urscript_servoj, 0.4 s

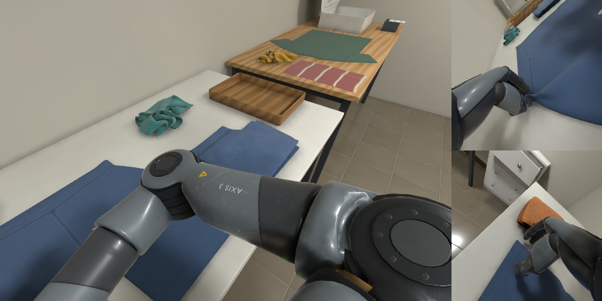R joints 80 -1 -83 105 64 -53 17, 202 311 830, 1 -2 -100, -30 95 -2, 57, tips 17 10 124, 27 82 125, 6 84 125, -16 82 121. L joints 50 69 -50 82 112 -58 -51, 631 301 817, 2 -6 -100, -47 88 -6, 0, tips 17 -42 121, 25 -58 124, 6 -58 124, -13 -54 121. Torso joints 556. Base. Head -35 42. Camera 117 -48 1318, 61 -43 -67, -57 -82 0
servoj([1.3935, -0.0261, -1.4519, 1.8306, 1.1189, -0.9263, 0.3028]) # right
rq_move(104) # right
set_thumb([0.017, 0.010, 0.124]) # right
set_index([0.027, 0.082, 0.125]) # right
set_middle([0.006, 0.084, 0.125]) # right
set_ring([-0.016, 0.082, 0.121]) # right
servoj([0.8709, 1.1975, -0.8742, 1.4265, 1.9597, -1.0120, -0.8885]) # left
rq_move(255) # left
set_thumb([0.017, -0.042, 0.121]) # left
set_index([0.025, -0.058, 0.124]) # left
set_middle([0.006, -0.058, 0.124]) # left
set_ring([-0.013, -0.054, 0.121]) # left
set_torso([0.556])
set_base([0.000, 0.000, 0.0000])
set_head([-0.6101, 0.7346])

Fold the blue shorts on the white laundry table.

servoj([1.3981, -0.0335, -1.4610, 1.8194, 1.1238, -0.9203, 0.3035]) # right
rq_move(123) # right
set_thumb([0.017, 0.013, 0.124]) # right
set_index([0.027, 0.081, 0.125]) # right
set_middle([0.006, 0.081, 0.125]) # right
set_ring([-0.016, 0.080, 0.121]) # right
servoj([0.8699, 1.1885, -0.8784, 1.4167, 1.9562, -1.0109, -0.8936]) # left
set_thumb([0.021, -0.068, 0.108]) # left
set_index([0.023, -0.040, 0.116]) # left
set_middle([0.006, -0.051, 0.120]) # left
set_torso([0.557])
set_base([0.000, 0.000, -0.0001])
set_head([-0.6082, 0.7348])
